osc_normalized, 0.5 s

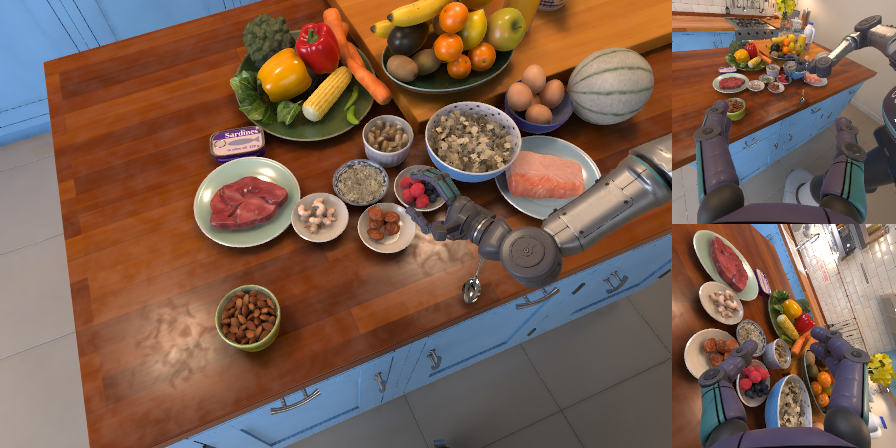R 357 -355 184, 90 -37 -25, 4 -49 87, 43, tips 0 -28 96, 8 27 97, -8 27 97. L 309 108 344, 13 -95 -30, -99 -15 5, 83, tips 0 50 96, 8 -49 97, -8 -49 97. Camera 299 4 721, 23 -44 -87, -92 -39 -4

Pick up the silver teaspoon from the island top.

[-0.086, 0.084, -0.156, -0.332, 0.063, 0.437, -0.05, 0.000, 0.000, 0.000, 0.000, 0.000, 0.000, 0.000, 0.000, 0.000, 0.000, 0.000, 0.000, 0.000, 0.000, 0.000, -1.00, 0.000, 0.000, 0.000, 0.000, 0.000, 0.000, 0.000, 0.000, 0.000]
